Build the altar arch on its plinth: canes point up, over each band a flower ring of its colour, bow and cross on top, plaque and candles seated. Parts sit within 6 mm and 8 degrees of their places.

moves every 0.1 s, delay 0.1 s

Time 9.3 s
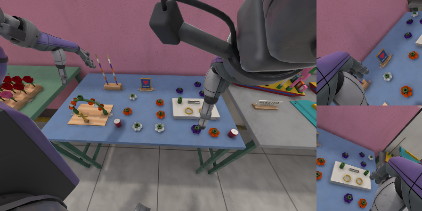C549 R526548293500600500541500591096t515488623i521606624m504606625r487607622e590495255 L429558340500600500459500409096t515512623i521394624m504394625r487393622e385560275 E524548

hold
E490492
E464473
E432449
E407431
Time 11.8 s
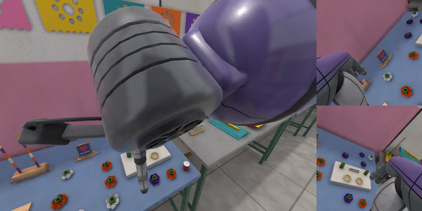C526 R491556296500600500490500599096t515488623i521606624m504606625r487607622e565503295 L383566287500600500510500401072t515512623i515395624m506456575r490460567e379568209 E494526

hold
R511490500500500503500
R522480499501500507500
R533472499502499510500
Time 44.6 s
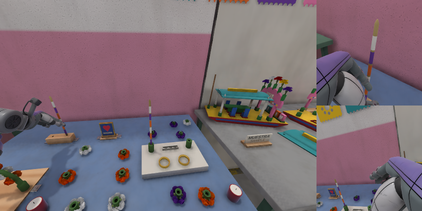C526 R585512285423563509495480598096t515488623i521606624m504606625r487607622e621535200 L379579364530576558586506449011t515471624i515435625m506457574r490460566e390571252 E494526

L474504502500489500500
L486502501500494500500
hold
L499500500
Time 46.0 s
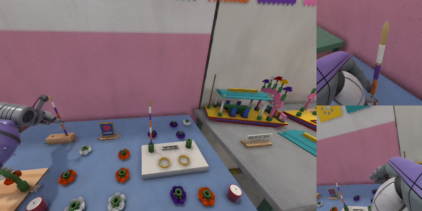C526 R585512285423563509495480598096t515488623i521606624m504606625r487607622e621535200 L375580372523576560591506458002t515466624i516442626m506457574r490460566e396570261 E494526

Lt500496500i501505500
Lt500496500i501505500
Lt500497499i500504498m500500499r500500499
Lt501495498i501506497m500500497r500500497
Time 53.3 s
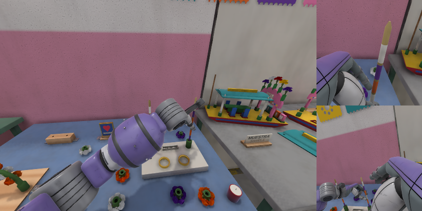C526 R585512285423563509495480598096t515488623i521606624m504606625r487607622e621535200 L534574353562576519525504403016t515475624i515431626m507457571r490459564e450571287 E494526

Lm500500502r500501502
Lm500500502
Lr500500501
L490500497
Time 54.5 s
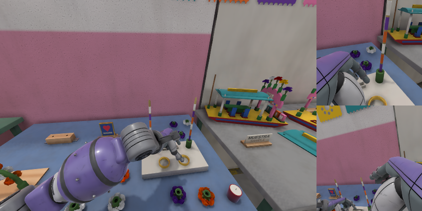C526 R585512285423563509495480598096t515488623i521606624m504606625r487607622e621535200 L518589324556583499491505401039t515490624i515416626m507457574r490460566e423580276 E494526

L490525454499519505500
L492521461499516504500
L494517469499513504500
L496511482499508503500
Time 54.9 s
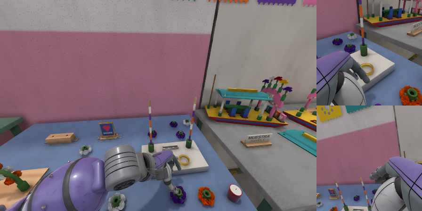C526 R585512285423563509495479598096t515488623i521606624m504606625r487607622e621535200 L514598307548586486467503406039t515490624i515416626m507457574r490460566e414583269 E494526

L499504494e495497499
L500501499500501500500
hold
hold
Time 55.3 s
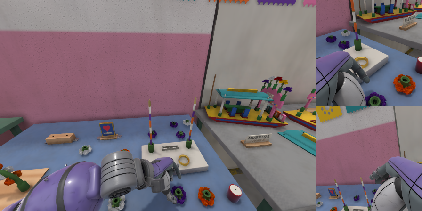C526 R585512285423563509495480598096t515488623i521606624m504606625r487607622e621535200 L513599305547587484464502407039t515490624i515416626m507457574r490460566e413582268 E494526

L501507500
L503516500t500498500
L503521499t500494500i500504500
L503520499
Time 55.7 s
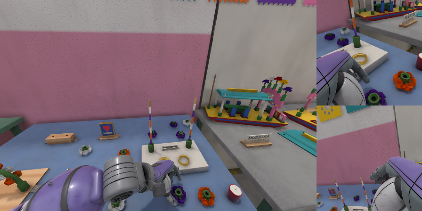C526 R585512285423563509495480598096t515488623i521606624m504606625r487607622e621535200 L514605305547587484464502407037t515489624i515416626m507457574r490460566e413585266 E494526

L502513500i500504500
L501506500t500497500i500505500
Lt500497500i500505500
Lt500497500i500505500
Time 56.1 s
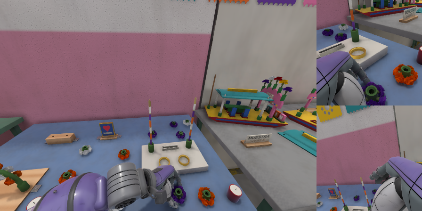C526 R585512285423563509495480598096t515488623i521606624m504606625r487607622e621535200 L515609305547587484464502407030t515484625i515422626m507457574r490460566e414587265 E494526

Lt500500499i500502500
Lt500495499i500505499m500500499r500500499
Lt501493499i501507499m500500497r500500497
Lt501492500i501508499
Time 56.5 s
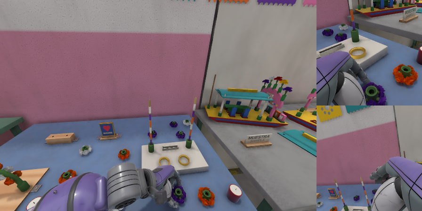C526 R585512285423563509495480598096t515488623i521606624m504606625r487607622e621535200 L515609305547587484464502407028t515484624i515424625m507457573r490460565e414587265 E494526

Lm500500497r500500497
L500490501m500500497r500500497
L499475502t500493499m500500497
L497462505m500500497r500500497
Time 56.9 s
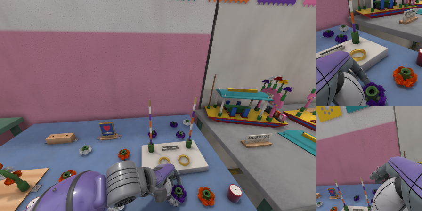C526 R585512285423563509495480598096t515488623i521606624m504606625r487607622e621535200 L515604305547587484465502407027t515482625i515425625m507457569r490460561e414585267 E494526

L494453510e498474520
L492449513m500500497r500499498e497469522
L491450516e499470519
L490450518e500470517
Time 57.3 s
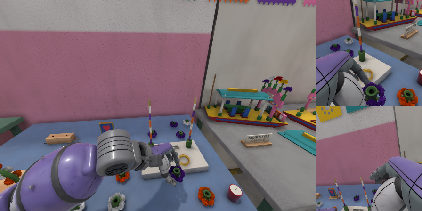C526 R585512285423563509495479598096t515488623i521606624m504606625r487607622e621535200 L511582311547587484465502406026t515481624i515425625m507457566r490459559e413572275 E494526

L489451519t501493499i500508499m500499499r500499499e500469515
L489452520500501500500
L488452522
L486454523
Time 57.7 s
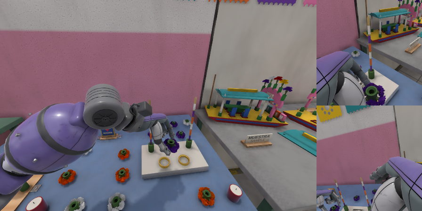C526 R585512285423563509495480598096t515488623i521606624m504606625r487607622e621535200 L506561319547587484464502407025t515481624i515426625m507456565r490458558e414559281 E494526

L485454525
L484457528
L483462530
L481467534
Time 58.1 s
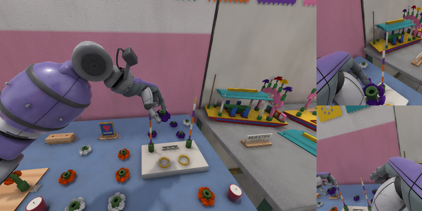C526 R585512285423563509495480598096t515488623i521606624m504606625r487607622e621535200 L500542331547587483464502407025t515481624i515427625m507456565r490458558e416547285 E494526

L478472539
L479482537
L483493529500500500500
L490499518
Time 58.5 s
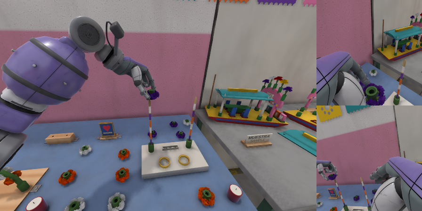C526 R585512285423563509495480598096t515488623i521606624m504606625r487607622e621535200 L491534346547586483463502407024t515481624i515427625m507456565r490458558e420540288 E494526

L496500507
L499500501
hold
L500501500
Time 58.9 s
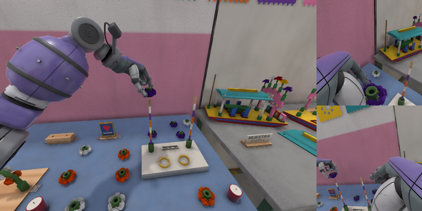C526 R585512285423563509495480598096t515488623i521606624m504606625r487607622e621535200 L490534348547587483463502407024t515481624i515427625m507456565r490458558e421539288 E494526

L500508499501500500500
L500519498
L500531499e490519494
L501540500
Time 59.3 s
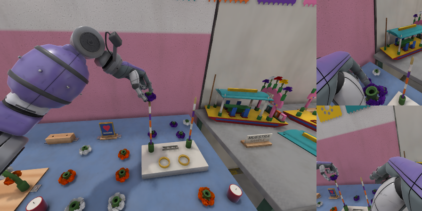C526 R585512285423563509495480598096t515488623i521606624m504606625r487607622e621535200 L490542348547587484463503407024t515481624i515427625m507456565r490458558e418545287 E494526

L500547500
L500551500
L500551500
L501552500t499493499
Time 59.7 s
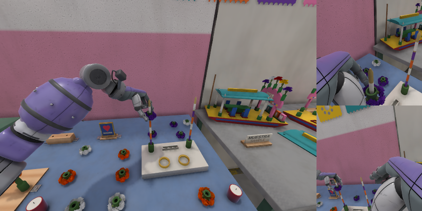C526 R585512285423563509495480598096t515488623i521606624m504606625r487607622e621535200 L490563348547587484463503407024t515481624i515427625m507456565r490458558e415558283 E494526

L500553501
L500553500t500494499i501505499e496525488
L500545500t501497500i501502500e497519489
L500535500t501500500i500499500
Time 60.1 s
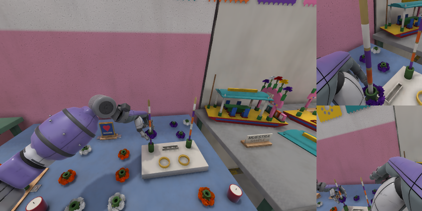C526 R585512285423563509495480598096t515488623i521606624m504606625r487607622e621535200 L490585348547587484463503407024t514480624i515427625m507456565r490458558e414569278 E494526

L500522500t501502500
L500509500i500499500
Lt501503500i500498500
Lt500504500i500496500
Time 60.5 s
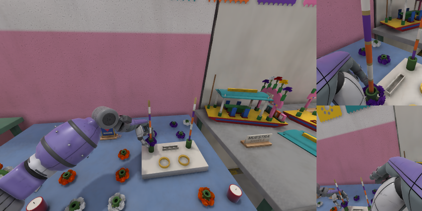C526 R585512285423563509495480598096t515488623i521606624m504606625r487607622e621535200 L490591348547587484463503407028t515483624i515425625m507456565r490458558e414572276 E494526

Lt500509500i500490500m500501504r500501504
Li500491500m500500506r500501505
Lm500501507r500502506
Lm500500505r500501504
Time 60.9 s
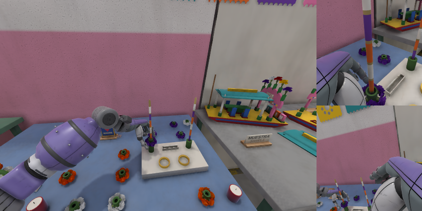C526 R585512285423563509495480598096t515488623i521606624m504606625r487607622e621535200 L490591348547587484463503407040t515491624i515415625m507456570r490459563e414572276 E494526

Li500499500m500500504r500501503
Lr500500502
L494499502
L481495507
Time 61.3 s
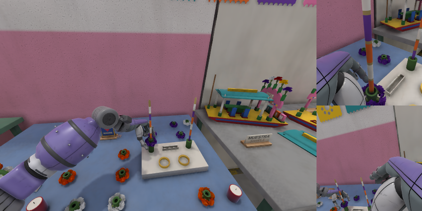C526 R585512285423563509495480598096t515488623i521606624m504606625r487607622e621535200 L489591348547587484463503407042t515492624i515414625m507456574r490460566e414571276 E494526

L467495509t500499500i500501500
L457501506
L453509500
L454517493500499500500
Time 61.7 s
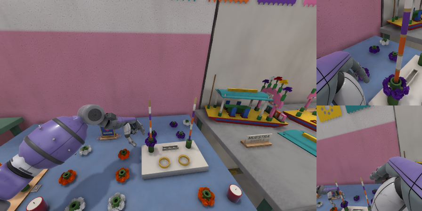C526 R585512285423563509495480598096t515488623i521606624m504606625r487607622e621535200 L472591351547587484463503407041t515491624i515415625m507456574r490460566e407570272 E494526

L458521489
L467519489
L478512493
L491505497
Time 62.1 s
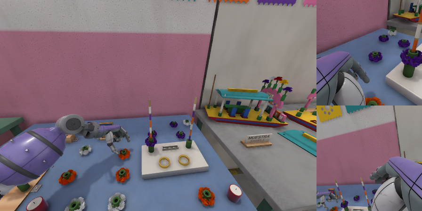C526 R585512285423563509495479598096t515488623i521606624m504606625r487607622e621535200 L458599347548587484464503407041t515491624i515415625m507456574r490460566e400573264 E494526

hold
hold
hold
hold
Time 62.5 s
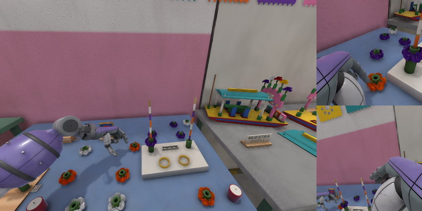C526 R585512285423563509495480598096t515488623i521606624m504606625r487607622e621535200 L457599346547587484464503407041t515491624i515415625m507456574r490460566e400573263 E494526

hold
L501500502
L507500508
L513500515499499500500
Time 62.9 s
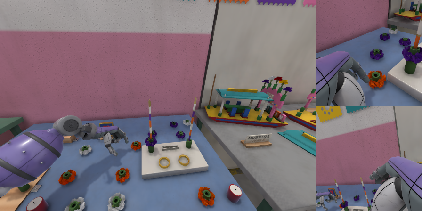C526 R585512285423563509495480598096t515488623i521606624m504606625r487607622e621535200 L458599348547587484464503407041t515491624i515415625m507456574r490460566e401573265 E494526

L520500522e519495522
L523500526e523493525
L520500523
L514500517
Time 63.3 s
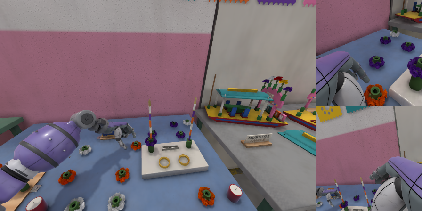C526 R585512285423563509495480598096t515488623i521606624m504606625r487607622e621535200 L467599358548586483465502406041t515491624i515415625m507456574r490460566e410571274 E494526

L507500509
hold
hold
hold
L502509499
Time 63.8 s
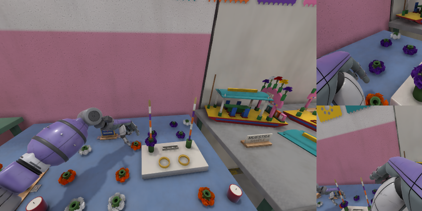C526 R585512285423563509495480598096t515488623i521606624m504606625r487607622e621535200 L469599360547587484465502406041t515491624i515415625m507456574r490460566e413570276 E494526

L503519498t500497500i500502500
L503522498t500495500i500505500
L503519499501500500500t500495500
L502512499t500496500i500505500
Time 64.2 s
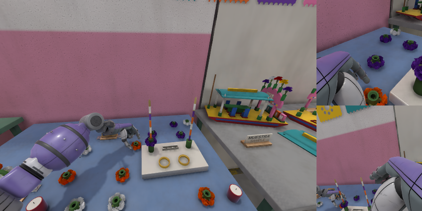C526 R585512285423563509495480598096t515488623i521606624m504606625r487607622e621535200 L470606359547587484465502406036t515488624i515418625m507456574r490460566e414574275 E494526

Lt500496500i500505500
L500500500i500505500
Lt500496500i500505500
Lt500499500i500502500
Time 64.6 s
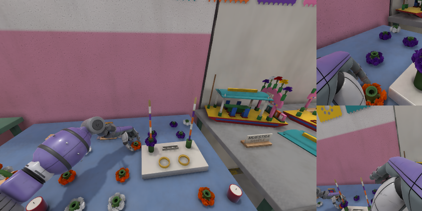C526 R585512285423563509495480598096t515488623i521606624m504606625r487607622e621535200 L470608359547587485465503406029t515484624i515424626m507456574r490460566e414575275 E494526

Lt500495500i500505499m500500498r500500499
Lt500493500i501507499m500500497r500500497
Lt500492499i501508499m500500497
L500498500t500492499m500500497r500500497
L500486500t500492499m500500497r500500497
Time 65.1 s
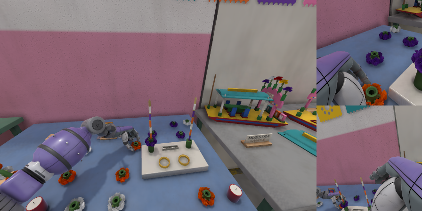C526 R585512285423563509495480598096t515488623i521606624m504606625r487607622e621535200 L470608359547587485465503406028t515483624i515425625m507456571r490460563e414575275 E494526

L500471500m500500497
L501457500m500500497r500500497
L502449499
L504446498500501500500m500500497r500499498
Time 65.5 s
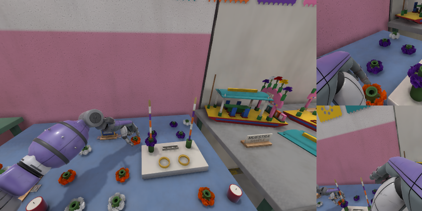C526 R585512285423563509495480598096t515488623i521606624m504606625r487607622e621535200 L471594359547587485465503406026t515482624i515426625m507456567r490460560e412568277 E494526

L505447497e497474509
L506446497e499472510
L506446497t501494499m500499499r500499499e502472510
L508449496t501493499i501508499e505473511
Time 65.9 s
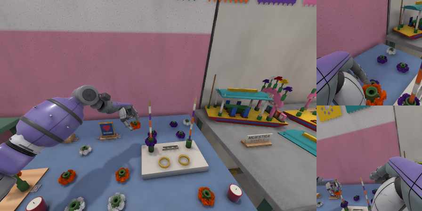C526 R585512285423563509495480598096t515488623i521606624m504606625r487607622e621535200 L473571358547587485464503407026t515482624i515426625m507456565r490459558e412557281 E494526

L510447495
L512448494500501500500
L515448492
L521453489
